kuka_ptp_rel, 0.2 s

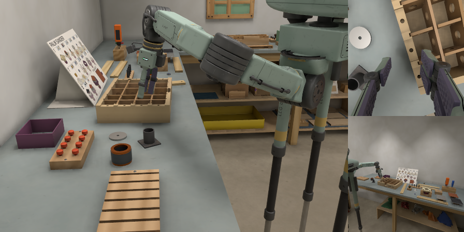R joints -12 111 74 108 75 89 -48, 562 -361 127, 14 -18 -97, -78 -62 0, 47. Torso joints 597. Base. Camera 1038 568 455, -50 -78 -38, -84 54 -1

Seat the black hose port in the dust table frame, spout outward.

PTP_REL {A1 -7.36, A2 -3.32, A3 -3.43, A4 5.76, A5 2.41, A6 -3.17, A7 7.65}
